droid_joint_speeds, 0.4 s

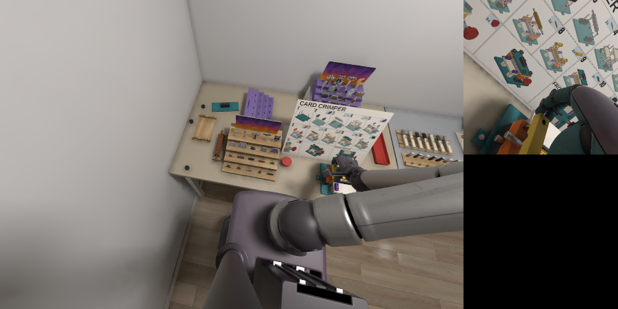R joints 72 50 22 126 -29 -24 -36, 367 -258 117, 2 -19 -98, 100 0 2, 67, tips 15 3 124, 24 85 125, 6 85 125, -10 43 56, -22 42 51. Torso joints 867. Base. Camera 1 164 881, 42 8 -90, 19 -98 0

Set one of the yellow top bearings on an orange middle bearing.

[-0.02, 0.07, -0.03, -0.02, 0.01, -0.04, -0.02, 0.45, -0.005, 0.000, 0.000, 0.000, 0.000, 0.000, 0.000, 0.000, 0.000, 0.000, 0.000, 0.000, 0.000, 0.000, 0.000, 0.000, 0.000, 0.000, 0.000]
